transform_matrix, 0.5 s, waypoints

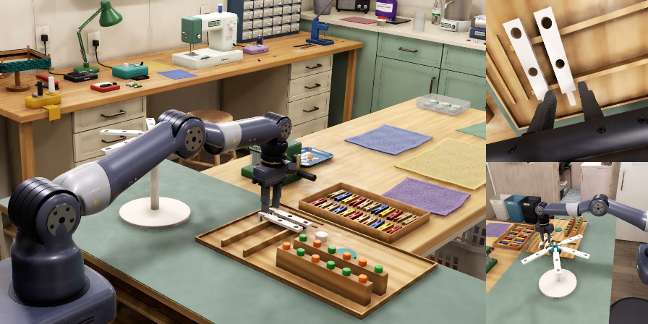R 748 -25 66, -1 0 -100, -100 1 1, 34. Base. Camera -689 -1161 869, 71 61 -35, 66 -75 4
matrix: -0.010 -1.000 -0.007 0.748 -1.000 0.010 -0.001 -0.025 0.001 0.007 -1.000 0.066; gripper: 0.034
base: 0.000 0.000 0.000

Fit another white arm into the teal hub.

matrix: -0.010 -1.000 -0.006 0.748 -1.000 0.010 -0.001 -0.025 0.001 0.006 -1.000 0.040
